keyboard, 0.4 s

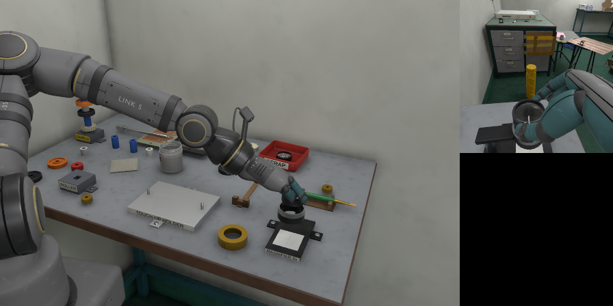R 119 387 607, 53 75 40, 60 0 -80, 24, tips 13 14 104, 13 64 106, 5 38 53. Base. Camera 505, 0 45 89, 100 -1 0

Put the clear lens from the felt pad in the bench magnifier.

> a1 f14 x15
